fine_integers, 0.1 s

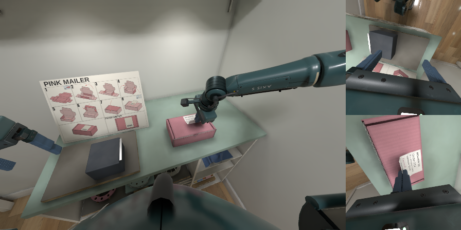R 483 -145 116, 31 7 -95, 93 19 32, 0. L 281 349 212, 10 -15 -98, -21 96 -17, 110. Base. Camera 112 -6 495, 73 -5 -68, -7 -100 0
48325,-14504,11557,18383,22596,3755,33,28127,34888,21245,-3398,30263,-2494,10977,0,0,0

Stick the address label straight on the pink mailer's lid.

48490,-14465,10401,19039,23417,2108,372,28111,34896,21221,-3399,30268,-2496,10977,-9,-8,-1
